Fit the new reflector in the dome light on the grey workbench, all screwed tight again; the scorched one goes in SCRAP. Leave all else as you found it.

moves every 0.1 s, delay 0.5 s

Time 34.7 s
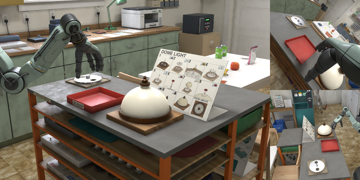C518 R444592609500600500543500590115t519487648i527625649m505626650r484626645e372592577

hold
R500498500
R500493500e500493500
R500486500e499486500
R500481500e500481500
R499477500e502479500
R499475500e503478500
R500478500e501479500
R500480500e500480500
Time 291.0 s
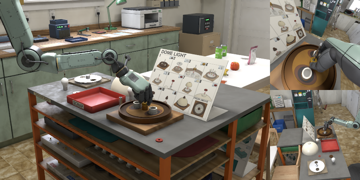C518 R511626598517594529585500448012t520534648i521576650m508554575r487551568e387572589

R502499499501475500500
R502499500501473500500
R502499500500472500500
R502499500500472500500
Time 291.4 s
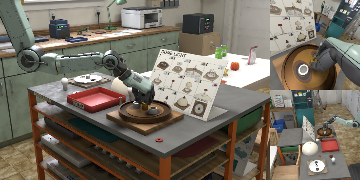C518 R511626598506594533598500482012t520534648i521576650m508554575r487551568e390571586

R502499500501471501500
R502499500501470501500
R502499500501472500500
R502499501501475500500
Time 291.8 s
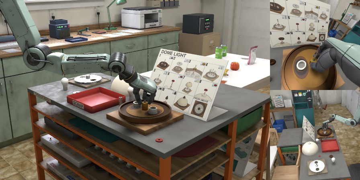C518 R511626599492594533597500523012t520534648i521576650m508554575r487551568e401567582

R501499501500477501500t499512497i502488497r500501500
R501499501500484501500t500505499i501495499
R501499500500493501500t500499500i500500499r500499500
R500498500500498500500i500501500r500499500
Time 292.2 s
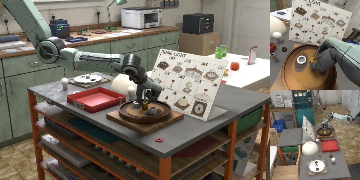C518 R512626599481594528582500558012t520534648i521576650m508554575r487551568e418558577

R499499500
Rt500499500i500501500
Rt500498500i500502500
Rt500494500i499507500m500500502r500499502
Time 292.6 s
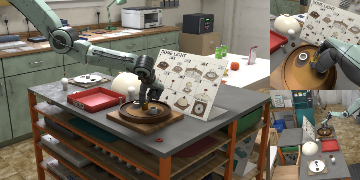C518 R512625599474594523565500576014t521532649i521577650m508554575r487551568e429549575

Ri499507500m500498508r500499506
Rt499497500i499505500m500498510r500497507
Ri500501500m500498509r500499507
R500500500500508500500m500500503r500500506
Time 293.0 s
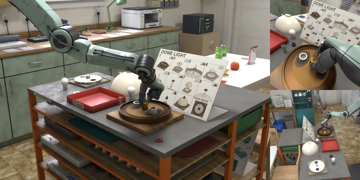C518 R512625599474594523565500576017t520531649i521579650m508554575r487550568e429549575

R499500499500517500500m500500503
R497501499500522500500m500500503r500500503
R497500499500526500500m500500503
R498500499500528500500m500501502
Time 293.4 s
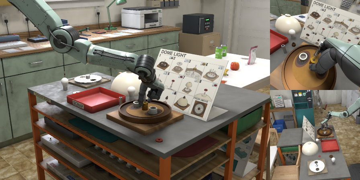C518 R512625599475594523567500574023t519527649i520586650m508552586r487548576e429549575

R498500500500529500500
R498501500500529500500
R498501500499528499500
R498500500499527499500
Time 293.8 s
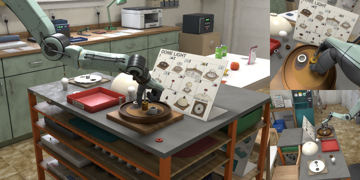C518 R512625598482594530586500551022t519527649i520585650m508551588r487548579e414560578

R498500500500526500500
R498500500500525500500
R498501501499524500500
R499501501499524500500
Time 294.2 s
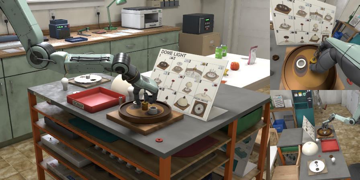C518 R511625598497594534600500509023t519527649i520585650m508552589r487548579e398568583

R499500501499524500500
R498500501499523500500
R499500502500523500500
R499501502500524500500
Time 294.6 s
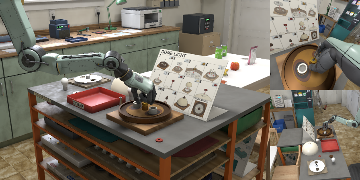C518 R511625598510594533595501470023t519527649i520585650m508552589r487548579e389571587

R499501502499525500500
R499501502499527501500
R499500502499528501500
R499500502499529501500
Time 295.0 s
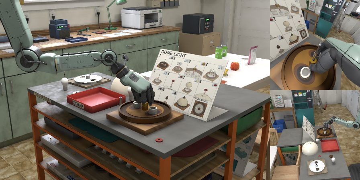C518 R511625598521594527578501438023t519527649i520585650m508552589r487548579e386572590

R499500503500529501500
R500500503500529501500
R500501503499529501500
R500501503499529501500
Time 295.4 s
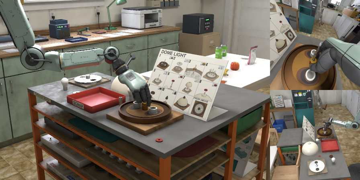C518 R510625598531594514541500409023t519527649i520585650m508552589r487548579e391570594

R500500503500529502500
R500499503500528502500t500503500i500495500
R501500502500525501500t500507500i500492500
R501500502500521501500t500510500
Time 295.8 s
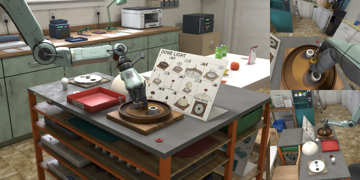C518 R510625599535594501503500400023t519527649i520585650m508552589r487548579e404565601

R500499501501514502500t500509500i501493500
Rt500499500i500497500
Rt501504498i501493498m500500499r500500499
Rt502509497i502489496m500500496r500500496
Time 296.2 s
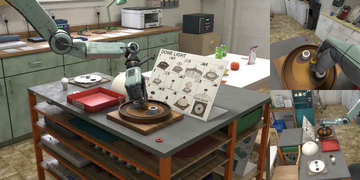C518 R510625599533593487462500408018t519530649i520581650m508552589r487548579e421554608

R500500500500492500500t502514496i502487496
R500499499500483500500m500500496r500500496
R499499499500478500500t501514497i502488497m500500496r500500497
R499499498500474499500m500500496r500500497
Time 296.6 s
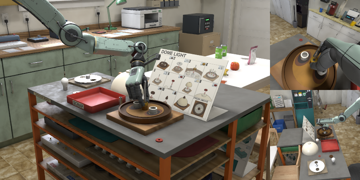C518 R510625599530594483451500413013t519532649i520577651m508552589r487548579e427548610

R499499497500471499500m500500496r500501497
R500499497500471499500i502487496m500500496r500501497
R500499497500471499500
R500499497500471499500m500500497r500501497
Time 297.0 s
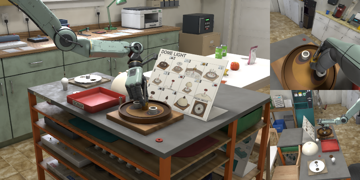C518 R510625599532594490471500404011t520534648i521576650m508553584r487548574e418556607

R500499498500471499500m500501497r500501497
R501499498500471499500
R501499498500471499500m500501498r500501498
R501499498501472499500
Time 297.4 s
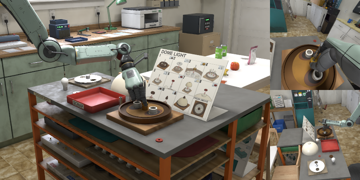C518 R510625599533594505515500401012t519534649i521575650m508553579r487549571e401566600

R501499498501474499500
R501499498501475499500
R501499498501476499500
R502499499500477499500
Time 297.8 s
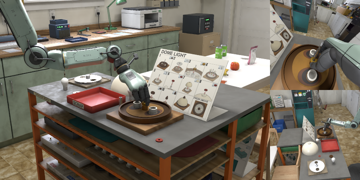C518 R511625598527594519556500417012t520534649i521576650m508554576r487550568e390571593

R502499499500477500500
R502499499501477500500
R502499499501476500500
R502499499501476500500
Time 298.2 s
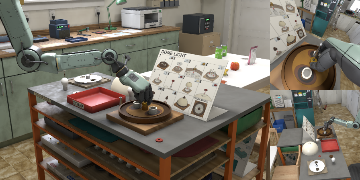C518 R511625598518594528584500445012t520534649i521576650m508554576r487551567e387572589

R502499499501475500500
R502499500501473500500
R502499500501472500500
R502499500501472501500
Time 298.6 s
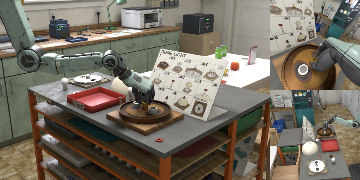C518 R511625598507594532598500479012t520534649i521576650m508554576r487551567e391571586

R502499500501471501500
R502499501501471500500
R502499501501472500500
R502498501500475501500
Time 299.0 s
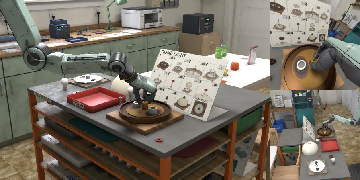C518 R511625598492594532597500524012t520534648i521576650m508554576r487551567e401567582

R501499501500478501500t501510497i501489497r500501500
R501499500500485501500t500504499i500496499r500501500
R500498500500494501500t500499500i500501500r500499500
Rr500499500
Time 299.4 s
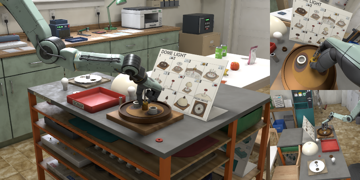C518 R512625599479594526578500563012t520534649i521576650m508554576r487551567e418558577

Rt499499500
Ri500500499
R500500500t500497500i500502500
Rt500494500i499506500m500499503r500499503
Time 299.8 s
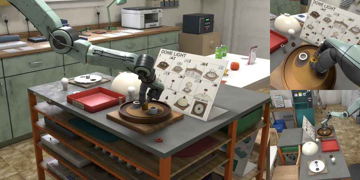C518 R512625599474594522565500576014t520533649i521578650m508554576r487551567e429549575

Rt500495500i499507500m500498508r500499506
R500500500i499504500m500498509r500499506
Rm500499508r500499507
R500501500500508500500m499501506r500499506
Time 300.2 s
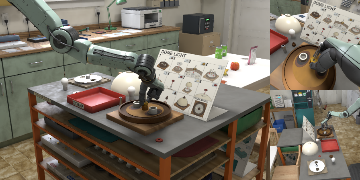C518 R512625599474594522565501576015t520532649i521579650m508554576r487551567e429549575

R499501499501518500500m499500503r500499506
R497500499501524499500m500500503
R497499499500527499500m500500502
R497500500500529500500m500501502
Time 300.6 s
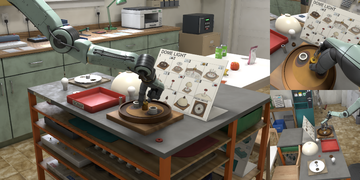C518 R512625599474594522566501576022t520527649i520585650m509552585r487549574e429549575

R498501500500529500500
R498501500500529500500
R498501500500529500500
R497500500499527500500
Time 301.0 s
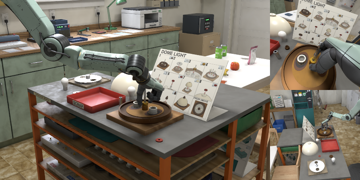C518 R512625598485594531590500544022t520527649i520585650m508552589r487548580e414560578

R498500500499525499500
R498500500500525499500
R498501501500524500500
R499501501499523500500
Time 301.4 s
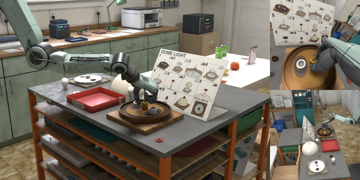C518 R511625598497594535600501506023t520527649i520585650m508552590r487548580e398568583

R499501501499523500500
R498500501500523500500
R498500502500524500500
R499501502499524501500
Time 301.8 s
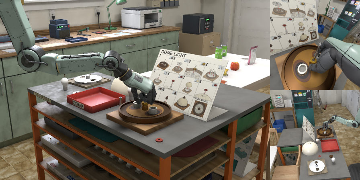C518 R511625598511594533595500468023t520527649i520585650m508552590r487548580e389571587

R499501502499525501500
R499500502499526501500
R499500502499528500500
R499501502500529500500
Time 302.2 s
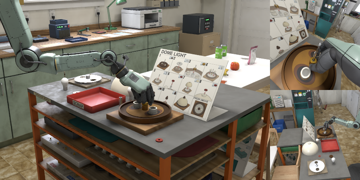C518 R510625598523594526574500433023t520527649i520585650m508552590r487548580e386572590

R499501503500529501500
R500500503500529502500
R500500503500529502500
R500500503499529502500
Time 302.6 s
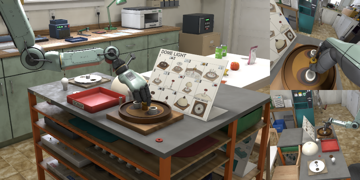C518 R510625598532594514540500409023t520527649i520585650m508552590r487548580e391570594

R500500502499529501500
R500500503500528501500t500504500i501496500
R501500503501525502500t500507500i501492500
R501499502501521502500t500510500i501489500
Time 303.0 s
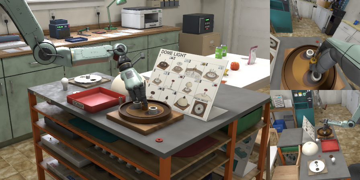C518 R510625599535594502502501400023t520527649i520585650m508552590r487548580e404565601

R500499500500513501500t500501500i500498500
R499499500500504501500t500505499i500495499m500500498r500500498
Rt501510497i501491497m500499496r500500496
R499500499500498501500t502514496i502488496
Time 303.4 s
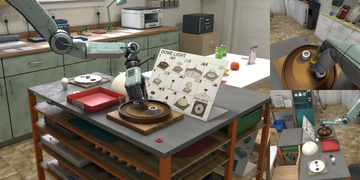C518 R510625599533594487461501408018t520530649i520582650m508552590r487548580e421554609

R500500499500490501500m500500496r500500496
R499500499500482500500t502515497i502488497m500500496r500500497
R499499498500477499500t501514497m500500496r500500497
R499499497500473499500m500500496r500501497
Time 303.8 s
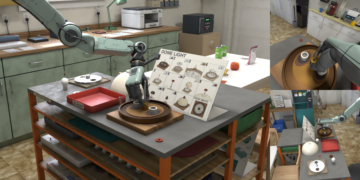C518 R510625599530594483451500413013t519533649i521577650m508553588r487548578e427549610

R500499497500472499500m500500496r500501497
R500500497500471499500
R500500497500470499500m500500496r500501497
R500499497500471499500
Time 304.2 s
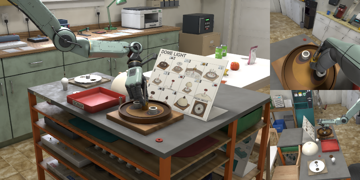C518 R510625599533594491473500404011t521534648i521576650m508552583r487548574e416557607

R501499497500471499500
R501500497500471499500t499514496m500502498r500501498
R501499497500471499500
R502499498500472499500
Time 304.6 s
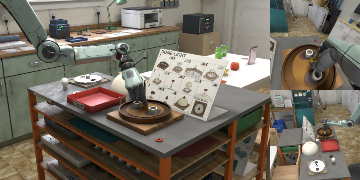C518 R510625599533594506517500402011t521534649i521576650m508552579r487550570e400567599

R502499498501474499500
R501499498501476499500
R502499498500477499500
R502499498500476500500
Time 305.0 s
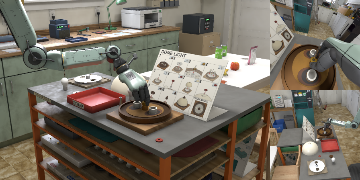C518 R510625598527594520558500419012t521534649i521576650m508554576r487551568e389571593

R502499498501476500500
R502499499501477500500
R502499499501477500500
R502499499501476500500
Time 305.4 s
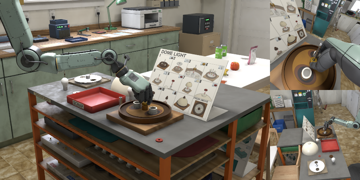C518 R511625598518594528584500446012t520534648i521576650m508554575r487551567e387572589

R502499499501474500500
R503499499501473500500
R503499500501472500500
R503499500500471500500
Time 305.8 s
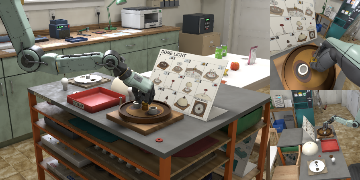C518 R511625598505594533599500485012t520534648i521576650m508554575r487551567e391571586

R503499500500471500500
R503499501501471500500
R502499500501473501500
R502499500500476501500
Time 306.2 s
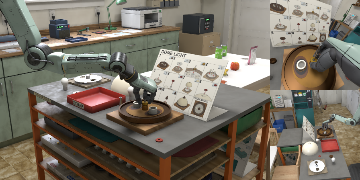C518 R511625598493594533598500521012t520534648i521576650m508554575r487551567e402566581

R502499501500479501500t500509498i501491498
R501499501500487500500t500503499i500497499
R501499500500494500500t500499500i500501500
hold
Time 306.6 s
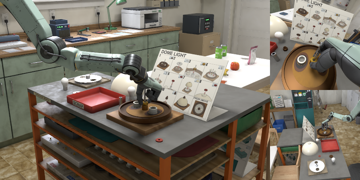C518 R512625599480594527580500560012t520535648i521577650m508554575r487551567e419557577

R500499500t499499500i500501500
hold
Rt500497500i500503500
Rt500494500i499507500m500499505r500499504
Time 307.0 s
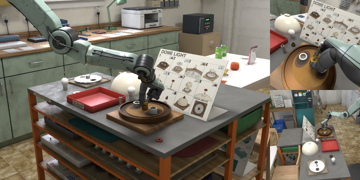C518 R512625599474594522565500576014t521533648i521577650m508554575r487551567e429549575

Rt500495500i499506500m500499507r500497507
Rm500500507r500497508
R500500500500502500500m500500507r500499507
R499501499500511500500m500500503r500500506
R498501499500519500500m500500503
